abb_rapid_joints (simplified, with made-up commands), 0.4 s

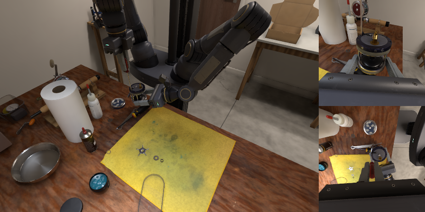R joints -45 40 -8 65 -6 87 -55, 449 74 243, -3 8 -100, -100 -9 2, 11. L joints 42 34 27 125 65 41 27, 412 99 72, 30 -89 -34, -95 -32 0, 69. Torso joints 529. Base. Camera 863 514 594, -60 -41 -69, -56 83 0
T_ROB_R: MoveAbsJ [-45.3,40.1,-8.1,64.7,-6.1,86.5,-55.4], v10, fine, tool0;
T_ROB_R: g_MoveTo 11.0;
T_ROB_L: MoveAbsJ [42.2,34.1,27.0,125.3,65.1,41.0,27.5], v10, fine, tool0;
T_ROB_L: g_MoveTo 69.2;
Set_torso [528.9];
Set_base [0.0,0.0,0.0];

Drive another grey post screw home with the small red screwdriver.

T_ROB_R: MoveAbsJ [-50.0,40.3,-16.3,65.8,-1.3,85.5,-17.2], v100, fine, tool0;
T_ROB_R: g_MoveTo 0.0;
T_ROB_L: MoveAbsJ [42.2,34.1,27.0,125.3,65.2,41.2,27.4], v10, fine, tool0;
T_ROB_L: g_MoveTo 59.4;
